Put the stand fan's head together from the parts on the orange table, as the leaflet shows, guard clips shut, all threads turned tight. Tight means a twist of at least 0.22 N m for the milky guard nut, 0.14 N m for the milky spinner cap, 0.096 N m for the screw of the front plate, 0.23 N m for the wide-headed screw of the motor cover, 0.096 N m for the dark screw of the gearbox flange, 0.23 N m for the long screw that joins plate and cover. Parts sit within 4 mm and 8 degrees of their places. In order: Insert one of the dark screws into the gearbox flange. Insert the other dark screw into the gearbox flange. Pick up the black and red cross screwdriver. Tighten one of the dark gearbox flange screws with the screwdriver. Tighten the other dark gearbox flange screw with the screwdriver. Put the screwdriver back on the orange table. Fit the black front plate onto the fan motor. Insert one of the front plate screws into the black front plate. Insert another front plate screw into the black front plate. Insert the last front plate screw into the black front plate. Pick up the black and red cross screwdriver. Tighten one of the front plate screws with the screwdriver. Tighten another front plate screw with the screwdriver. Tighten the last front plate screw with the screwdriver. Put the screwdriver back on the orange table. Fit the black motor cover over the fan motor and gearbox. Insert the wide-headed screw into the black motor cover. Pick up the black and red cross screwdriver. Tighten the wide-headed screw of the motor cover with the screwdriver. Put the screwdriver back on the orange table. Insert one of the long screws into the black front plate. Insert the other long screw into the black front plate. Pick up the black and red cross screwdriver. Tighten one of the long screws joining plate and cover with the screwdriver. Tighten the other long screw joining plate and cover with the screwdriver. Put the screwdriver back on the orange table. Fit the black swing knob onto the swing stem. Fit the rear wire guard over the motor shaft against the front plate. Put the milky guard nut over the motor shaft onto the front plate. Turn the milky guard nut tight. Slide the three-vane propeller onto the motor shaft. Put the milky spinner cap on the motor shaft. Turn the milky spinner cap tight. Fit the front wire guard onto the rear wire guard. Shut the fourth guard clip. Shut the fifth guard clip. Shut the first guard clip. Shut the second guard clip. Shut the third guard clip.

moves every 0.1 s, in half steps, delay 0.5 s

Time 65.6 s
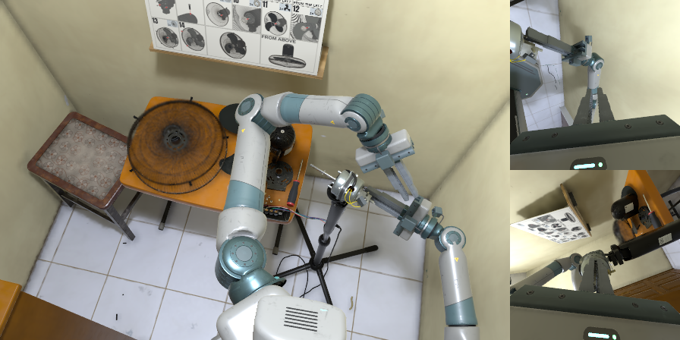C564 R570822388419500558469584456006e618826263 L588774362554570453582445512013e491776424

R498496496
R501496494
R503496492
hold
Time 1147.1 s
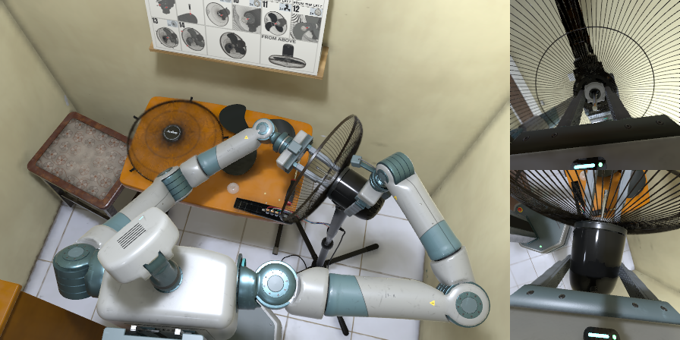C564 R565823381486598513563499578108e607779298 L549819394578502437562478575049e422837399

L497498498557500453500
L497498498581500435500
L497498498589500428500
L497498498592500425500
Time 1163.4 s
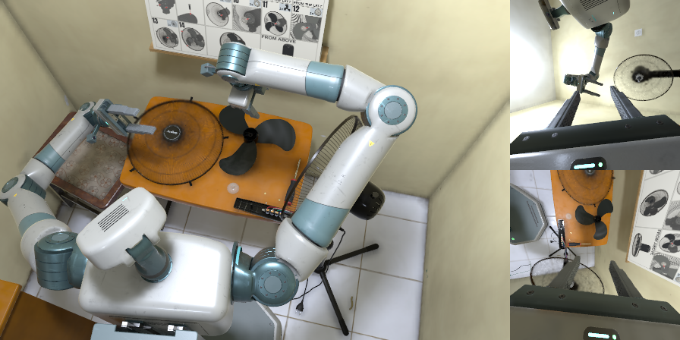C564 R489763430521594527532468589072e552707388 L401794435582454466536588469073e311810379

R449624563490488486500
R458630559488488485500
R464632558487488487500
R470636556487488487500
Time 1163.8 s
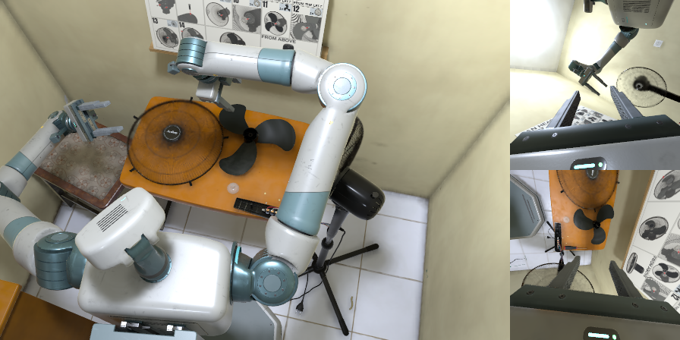C564 R472774441529593524522469592072e531710400 L383793438584450478529576442073e302805373

R479640556487488490500
R488642554487490490500
R500642552486490492500
R510644549487492494500
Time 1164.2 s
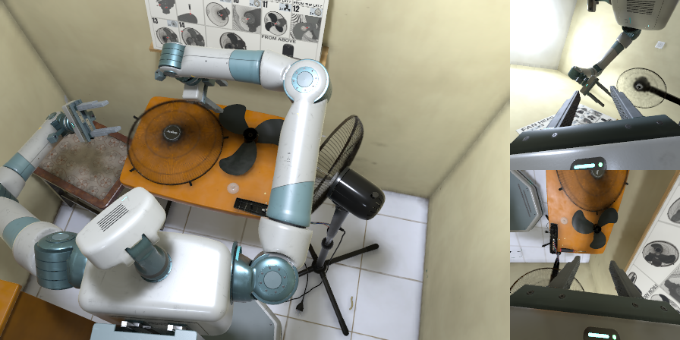C564 R463794452536591520514474595072e516722408 L382793438584450479529575441073e302805373

R520644548487492494500
R528644546488494497500
R534644544488494497500
R536644544487494499500
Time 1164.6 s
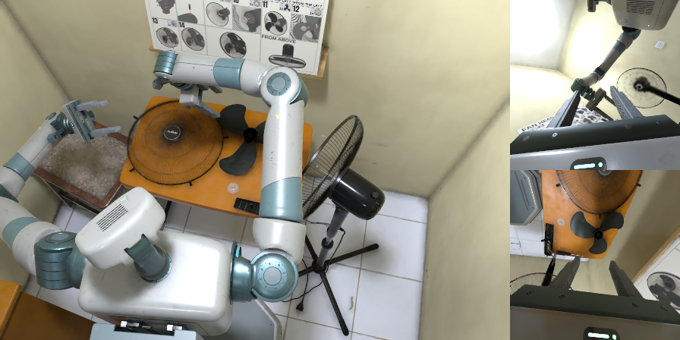C564 R459816461540590515507481598072e505738414 L382793438584450479529575441073e302805373

R540642542487494499500
R542638535489496498500
R545628526492496497500
R549618516
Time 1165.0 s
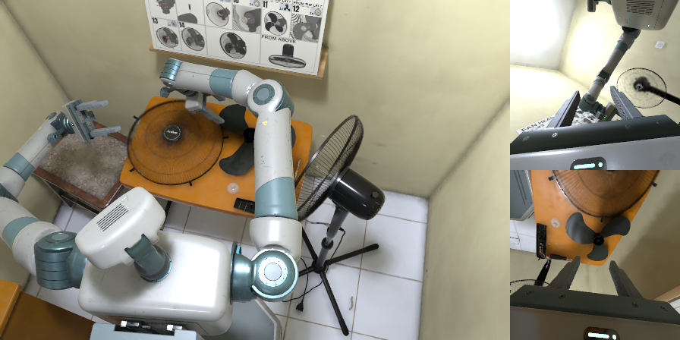C564 R461838469543590509503488599072e499754415 L382793438584450479529575441073e302805373

R551608508
R552596504
R539568501
hold
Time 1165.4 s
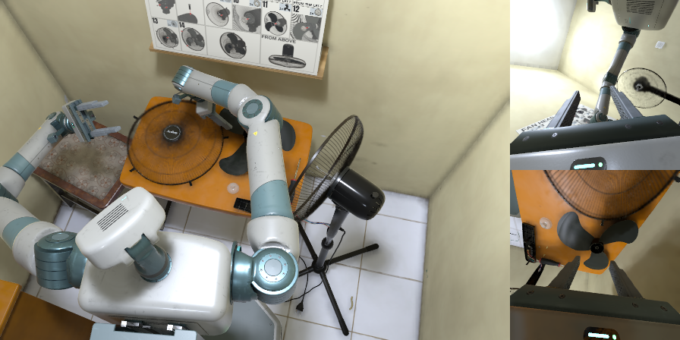C564 R466860476544590503500496600072e491772414 L382793438584450479529575441073e302805373

hold
hold
hold
hold
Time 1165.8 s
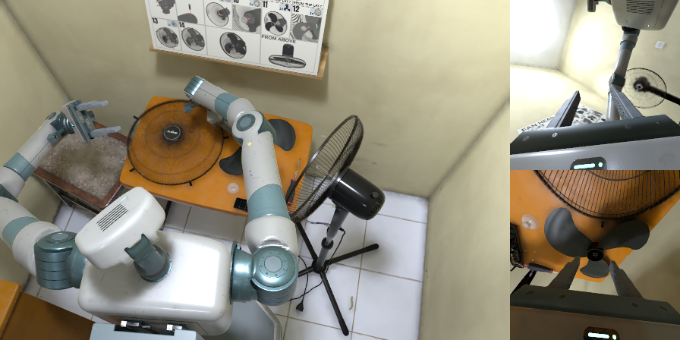C564 R473877478544590502499498600072e489783412 L382793438584450479529575441073e302805373

hold
hold
R506496494 L507498497
hold
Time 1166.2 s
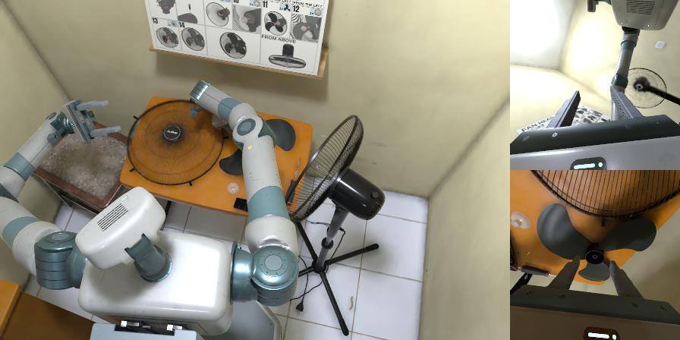C564 R475881478544590503499497600072e489784411 L382793438584450479529575441073e302805373

hold
R503498495499500502500
hold
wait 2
R510518499498500499500
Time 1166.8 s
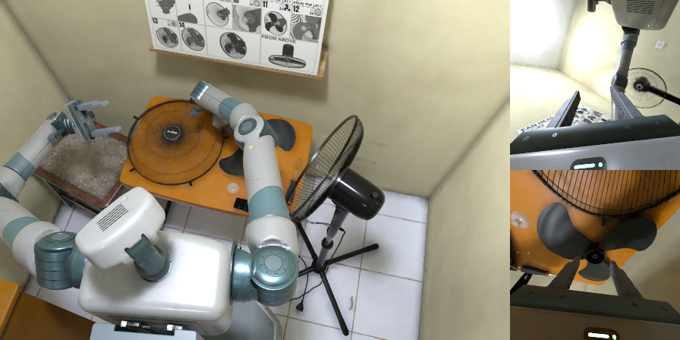C564 R476880478544590503499497600072e491784412 L383793438584450479529575441073e302805373

R521536501496500500500
R526550500
R529550499
R527548498
R525544497
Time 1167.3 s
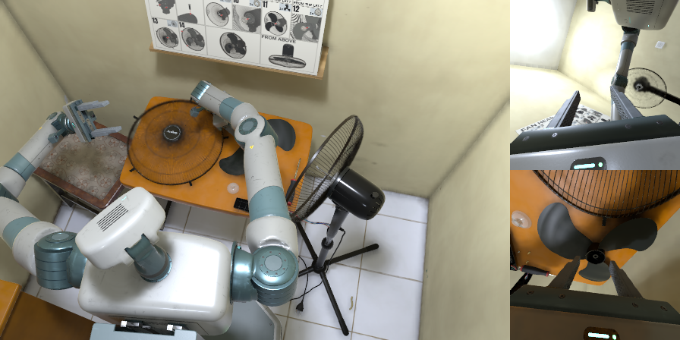C564 R476881478544590503499498600072e490784411 L383793438584450479529575441073e302805373

R519530496
hold
hold
hold
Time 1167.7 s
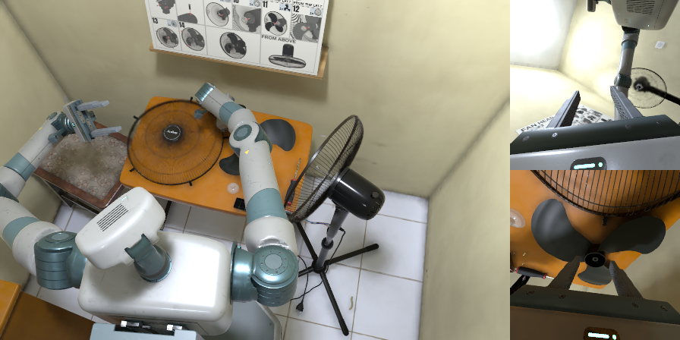C564 R479888478544590500499500600072e485792408 L383793438584450479529575441073e302805373

hold
hold
hold
hold
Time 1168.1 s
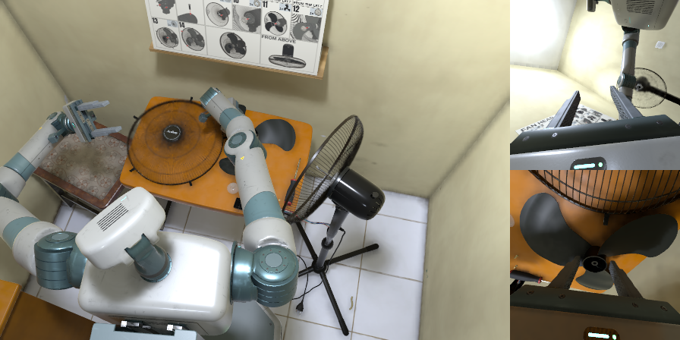C564 R481893478544590501499500600072e482796407 L383793438584450479529575441073e302805373

R503494492
hold
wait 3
R501496494500500500460
R503496495500500500460
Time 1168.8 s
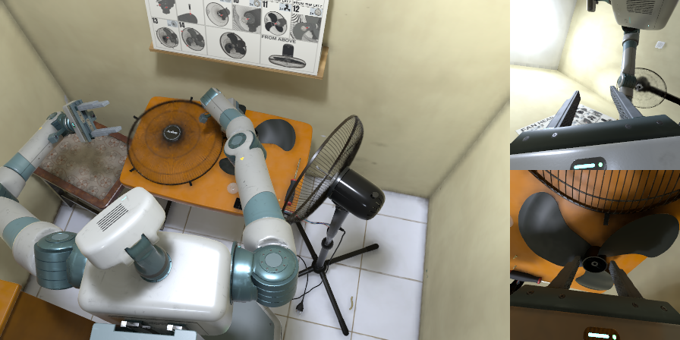C564 R482893478544590501499500600072e483796407 L383793438584450479529575441073e302805373

R501496494500500500460
R503496495500500500490
R501496494500500500490
R501496494500500500490
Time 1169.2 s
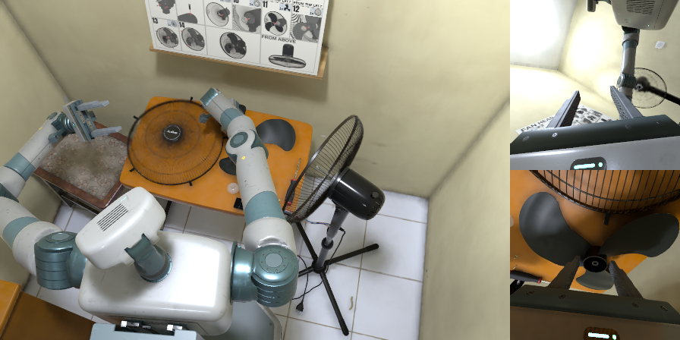C564 R482893478544590501499500600072e484795407 L383793438584450479529575441073e302805373

hold
hold
R504496493
hold
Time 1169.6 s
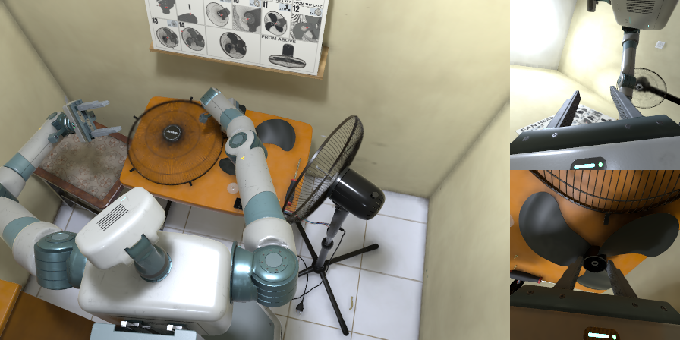C564 R482893478544590501499500600059e483796407 L383793438584450479529575441073e302805373

hold
hold
hold
R503464495
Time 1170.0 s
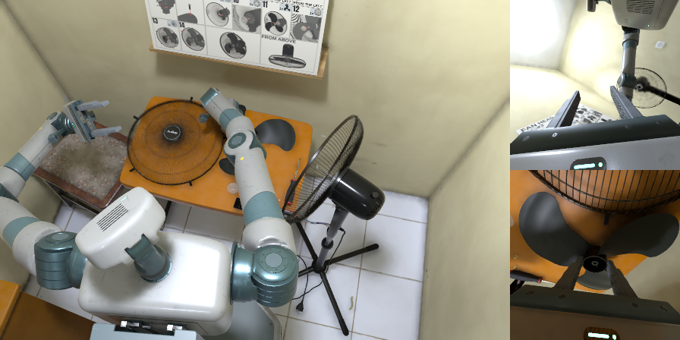C564 R482893478544590500499500600059e483796407 L383793438584450479529575441073e302805373

R504432493
R506400494
R503384492501500503500
R484380492500500504500
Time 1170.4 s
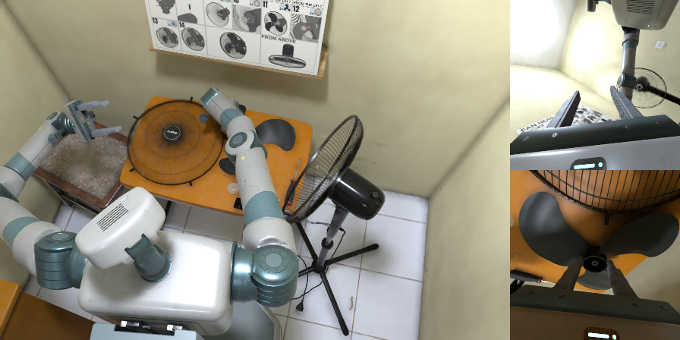C564 R482893478544590501499500600059e483796407 L383793438584450479529575441073e302805373

R457380490500500507500
R425390488502500508500
R401400485504500512500
R386408483505498515500
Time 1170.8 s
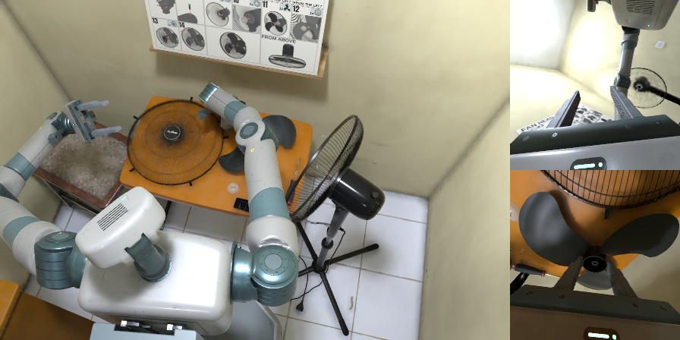C564 R482882478544590501499499600059e495785412 L383793438584450479529575441073e302805373

R380412481505498515500
R380408477506498518500
R386404471506498520500
R395396460508496524500e504430505
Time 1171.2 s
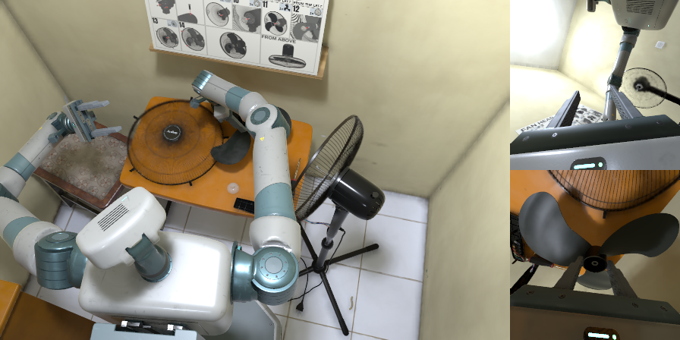C564 R470863476539592502499498600059e498772414 L383793438584450479530575441073e302805373

R406390453508496529500e528422501
R420384443509496531500e547424501
R430380438509496534500e563428497
R438376433511496535500e570430494
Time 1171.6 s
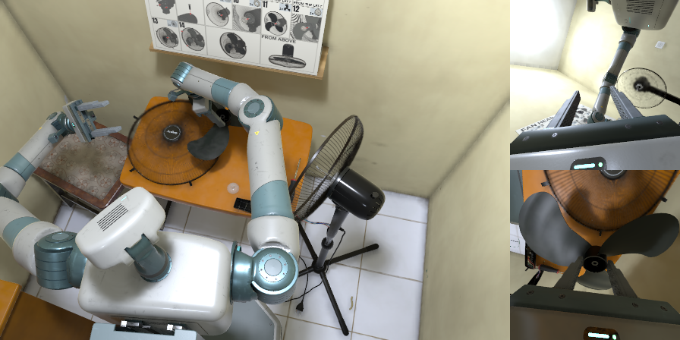C564 R454851474532595505498495600059e494763415 L383793438584450479530575441073e302805373

R442376431510496537500
R444374427512496538500
R444374427512496538500
R445372426512494541500
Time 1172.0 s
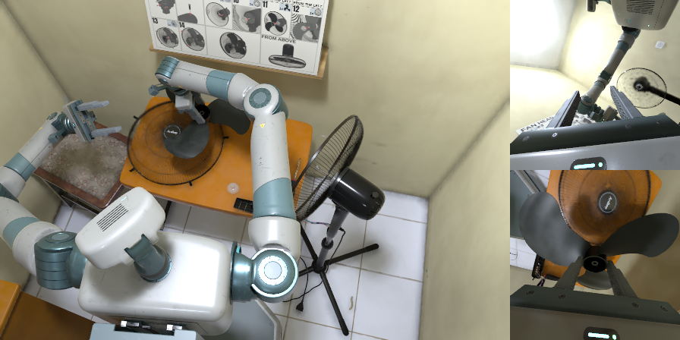C564 R439833466516598511497489599059e501750415 L383793438584450479529575441073e302805373

R448372425512494541500
R451370424511494542500
R452370423513494543500
R452372423513494543500
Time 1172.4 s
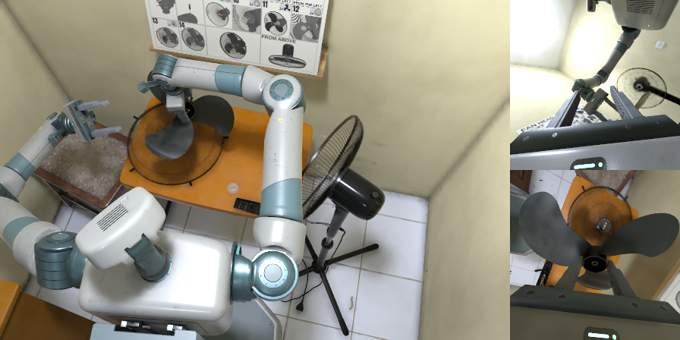C564 R429812454494598519498481598059e512740414 L383793438584450479529575441073e302805373

R449376423513494543500
R434410433512494541500e521488492
R419454445509496534500
R429488463507496523500
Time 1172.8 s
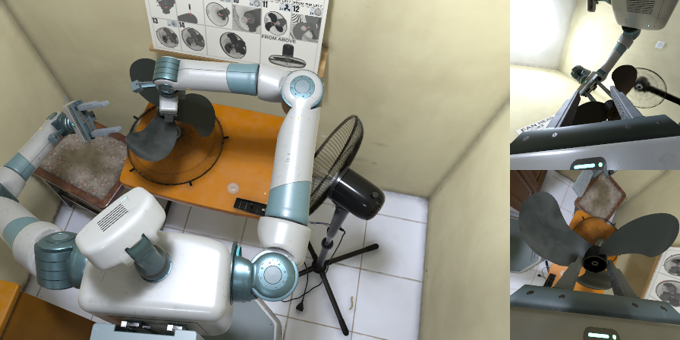C564 R421795444475593525500474597059e522733411 L383793438584450479529575441073e302805373

R454500479
hold
hold
hold
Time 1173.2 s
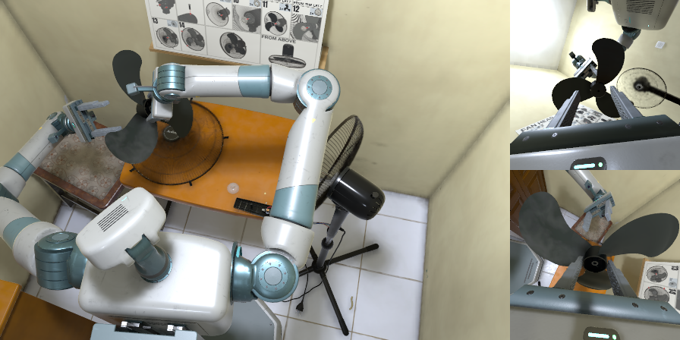C564 R411779434454584530503468595059e527730409 L383793438584450478529575441073e303805373

hold
hold
hold
R501500498
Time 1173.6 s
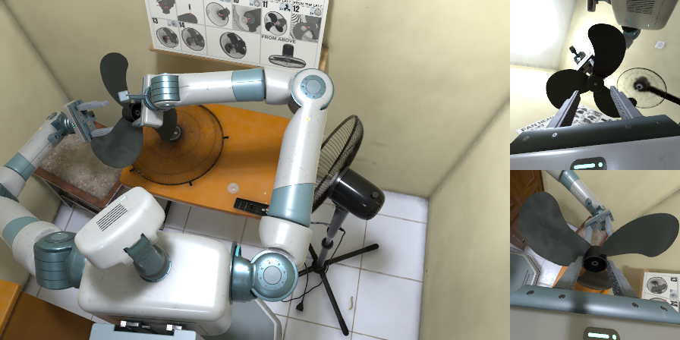C564 R405780432450581531504466594059e524731410 L383793438584450479529575441073e303805373

R503500499
hold
hold
R501498498
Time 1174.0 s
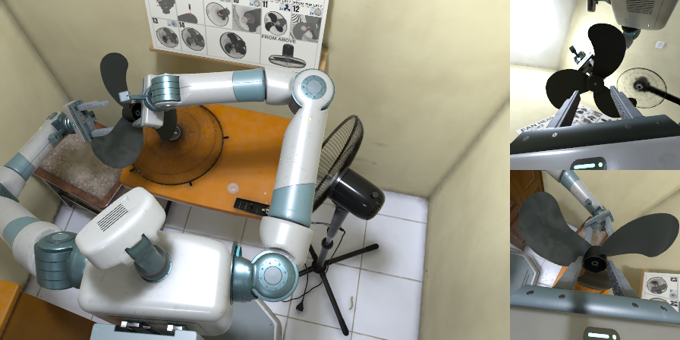C564 R405780432450581531504466594059e524731410 L383793438584450479529575441073e303805373

hold
hold
L524486492500502500500
L546474486
L563464483498502499500
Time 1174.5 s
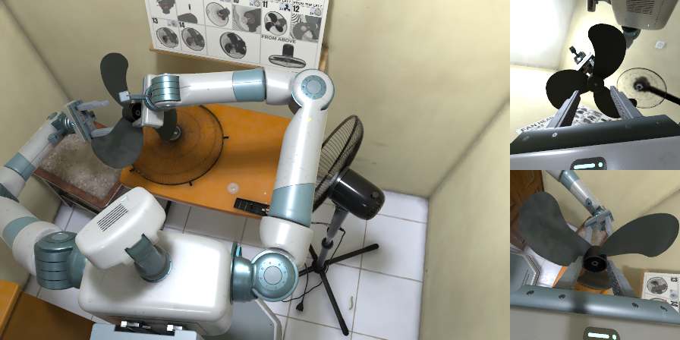C564 R405780432450581531504466594059e524732410 L383793438584450479529575441073e303805373

L565462482
L561464482
L553468483
L547472485
L542474486500500500500
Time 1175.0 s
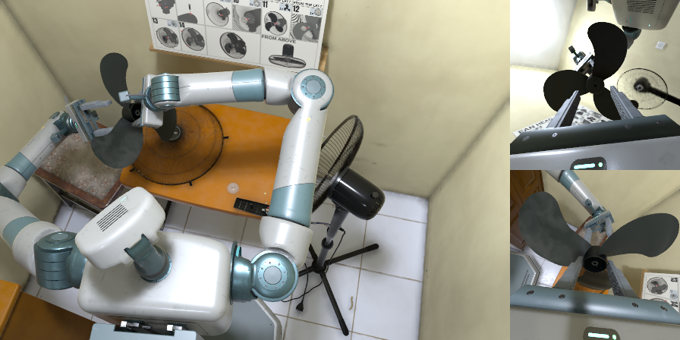C564 R405780432450581531504466594059e524732410 L388791437584450478529575440073e303805373

L531480491
hold
hold
L505496496
